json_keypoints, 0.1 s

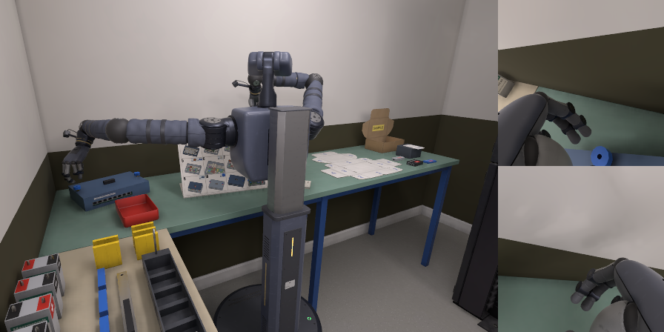R 464 -144 329, 0 0 -100, 86 -50 0, 30, tips 15 24 124, 24 69 125, 6 69 125, -10 40 66, -21 39 60. L 391 727 121, 0 0 -100, 80 -60 0, 32, tips 15 -23 124, 24 -70 126, 6 -70 125, -10 -40 66, -21 -40 59. Base. Camera -947 565 547, 86 -42 -31, -44 -90 1
{"right": {"points": [463.9, -143.9, 449.4, 442.6, -131.4, 329.4, 485.5, -156.4, 329.4], "thumb": [14.7, 24.4, 124.4], "index": [23.9, 69.1, 125.3], "middle": [6.4, 69.0, 125.1], "ring": [-9.7, 40.2, 66.0], "little": [-21.4, 39.2, 59.7]}, "left": {"points": [391.4, 727.1, 241.1, 412.3, 711.0, 121.1, 370.5, 742.7, 121.0], "thumb": [15.0, -22.9, 124.4], "index": [24.1, -70.3, 125.7], "middle": [6.2, -70.4, 124.9], "ring": [-9.6, -40.2, 66.3], "little": [-20.9, -39.6, 59.2]}, "base": [0.0, 0.0, 0.000]}

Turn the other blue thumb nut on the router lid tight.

{"right": {"points": [464.1, -144.0, 449.3, 442.9, -131.5, 329.3, 485.8, -156.5, 329.4], "thumb": [13.9, 24.7, 124.5], "ring": [-9.8, 40.4, 65.4], "little": [-21.2, 39.1, 59.8]}, "left": {"points": [391.9, 728.1, 222.9, 412.7, 712.1, 102.9, 371.2, 743.7, 102.8], "thumb": [15.0, -23.8, 124.4], "index": [23.6, -69.7, 125.7], "middle": [6.2, -70.5, 124.9], "little": [-21.6, -39.6, 58.8]}}
